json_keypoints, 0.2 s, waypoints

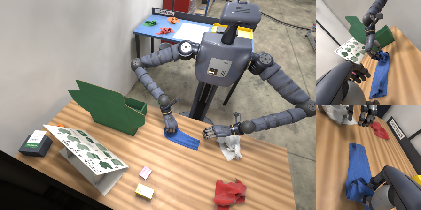R 432 -193 45, -2 -3 -100, 67 74 -3, 6, tips 16 33 125, 22 52 126, 3 55 125, -13 49 122, -28 49 109. L 430 45 93, 10 -41 -91, -23 88 -42, 56, tips 15 -12 124, 21 -83 125, 4 -83 125, -13 -83 122, -28 -84 109. Base. Camera 1003 -134 962, -62 -18 -76, -30 95 2
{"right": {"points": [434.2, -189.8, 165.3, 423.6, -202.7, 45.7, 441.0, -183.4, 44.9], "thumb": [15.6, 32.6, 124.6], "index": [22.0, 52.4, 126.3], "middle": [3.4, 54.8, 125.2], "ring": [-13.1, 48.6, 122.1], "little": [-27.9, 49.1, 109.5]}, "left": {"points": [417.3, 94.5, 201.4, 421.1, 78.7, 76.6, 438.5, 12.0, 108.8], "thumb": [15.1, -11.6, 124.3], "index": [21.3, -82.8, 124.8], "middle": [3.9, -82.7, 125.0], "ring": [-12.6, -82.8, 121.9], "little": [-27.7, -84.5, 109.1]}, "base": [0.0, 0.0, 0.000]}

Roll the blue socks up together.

{"right": {"points": [446.6, -172.0, 173.3, 430.4, -194.3, 56.1, 442.5, -178.7, 53.2], "thumb": [19.6, 70.9, 106.2], "index": [18.2, 28.0, 114.6], "middle": [4.6, 43.9, 119.6], "ring": [-12.1, 47.5, 121.4], "little": [-27.8, 49.0, 109.5]}, "left": {"points": [417.4, 94.5, 201.0, 421.1, 78.7, 76.2, 438.6, 11.9, 108.4], "index": [20.9, -83.6, 124.7], "middle": [3.8, -82.5, 125.0], "little": [-27.6, -84.5, 109.1]}}
